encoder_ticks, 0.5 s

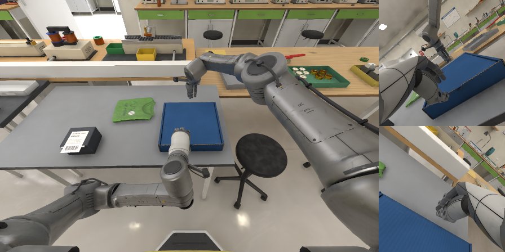R joints 90 16 -108 32 -82 43 -139, 833 -5 85, -5 0 -100, 100 1 -5, 0, tips 18 48 133, 26 59 136, 6 54 135, -12 55 131. L joints 28 23 -75 126 -35 -99 76, 492 20 103, 50 0 -86, -86 0 -50, 33, tips 15 -26 134, 25 -76 135, 7 -76 135, -12 -76 131. Torso joints 727. Base. Head 0 49. Camera 134 0 623, 66 0 -75, 0 -100 0
3067,2226,818,2411,1110,2533,468,0,18,48,133,26,59,136,6,54,135,-12,55,131,2371,2310,1194,3486,1647,918,2918,33,15,-26,134,25,-76,135,7,-76,135,-12,-76,131,727,0,0,2048,2049,2602

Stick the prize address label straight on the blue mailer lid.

3087,2244,831,2435,1129,2573,455,0,18,48,133,25,56,135,6,53,134,-12,55,131,2310,2495,1190,3564,1538,1018,2992,34,15,-26,134,25,-76,135,7,-76,135,-12,-76,131,726,0,0,2048,2049,2602
